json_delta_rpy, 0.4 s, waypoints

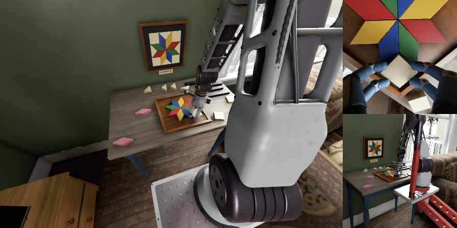R 679 -101 32, 0 0 -100, 71 -71 0, 45, tips 19 -32 132, 18 29 131, -18 27 131, -18 -29 131. Camera 305 167 541, 62 -19 -76, -29 -96 0

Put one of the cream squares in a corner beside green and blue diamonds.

{"arm": {"position": {"x": 2.0, "y": 1.6, "z": -2.6}, "rotation": {"roll": 0.0, "pitch": -0.1, "yaw": 0.0}, "grip": 0.24, "thumb": {"thumb_x": -1.0, "thumb_y": 15.0, "thumb_z": -7.0}, "index": {"index_x": 0.0, "index_y": -22.9, "index_z": -10.1}, "middle": {"middle_x": 0.0, "middle_y": -20.2, "middle_z": -10.1}, "ring": {"ring_x": 0.0, "ring_y": 23.0, "ring_z": -10.0}}}
